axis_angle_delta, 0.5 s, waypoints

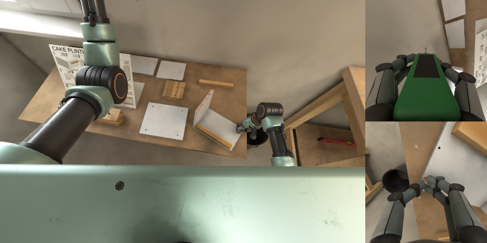R 415 -312 36, 5 9 -99, 14 99 10, 0, tips 0 -9 145, 12 8 147, -12 3 146. L 738 195 532, 68 -2 -73, -61 53 -59, 35, tips 0 26 145, 12 -26 146, -12 -26 146. Base. Camera 116 0 785, 42 0 -91, 1 -100 0

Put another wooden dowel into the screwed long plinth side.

right position: 0.0 0.0 0.0; gripper: 1.9; thumb: 0.0 -1.0 0.0; index: 0.0 0.9 0.0; middle: 0.0 1.5 0.0
left position: -0.1 0.0 0.1; gripper: 2.0; thumb: 0.0 -4.2 -2.3; index: 0.0 3.2 -1.2; middle: 0.0 3.7 -1.8
base: 0.0 0.0 0.0
